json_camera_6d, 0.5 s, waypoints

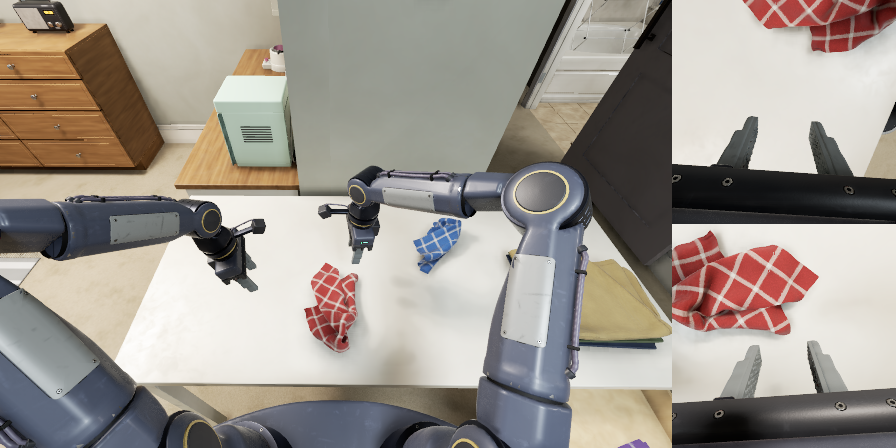R 47 70 800, -9 66 74, -12 -75 65, 46. L -200 123 727, 24 60 76, 23 73 -64, 51. Base. Head 0 49. Camera 1577, 0 -66 -75
{"right": {"position": [0.047, 0.070, 0.800], "rotation": [-0.989, 0.027, -0.143, -0.115, -0.747, 0.654], "gripper": 0.046}, "left": {"position": [-0.200, 0.123, 0.727], "rotation": [0.943, -0.329, -0.041, 0.227, 0.731, -0.644], "gripper": 0.051}, "base": [0.000, 0.000, 0.000], "head": [0.001, 0.849]}

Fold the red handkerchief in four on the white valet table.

{"right": {"position": [0.006, 0.079, 0.840], "rotation": [-0.858, 0.354, -0.373, -0.512, -0.650, 0.561], "gripper": 0.041}, "left": {"position": [-0.190, 0.144, 0.725], "rotation": [0.951, -0.310, -0.005, 0.234, 0.729, -0.643], "gripper": 0.047}, "base": [0.000, 0.000, 0.000], "head": [0.000, 0.849]}
